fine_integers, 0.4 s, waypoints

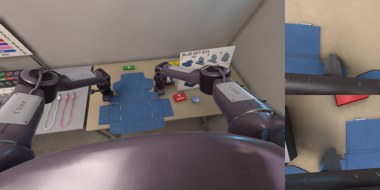R 537 -203 17, 0 -12 -99, -100 0 0, 0. L 536 202 19, 0 12 -99, 100 0 0, 0. Base. Camera 123 -9 773, 49 -6 -87, -13 -99 0
53695,-20284,1714,21561,-21592,1328,0,53559,20210,1875,-21613,-21607,-1243,0,0,0,0

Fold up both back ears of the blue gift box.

53629,-17188,5538,21672,-21723,1157,0,53572,17203,5470,-21689,-21673,-1102,49,-6,-21,-3
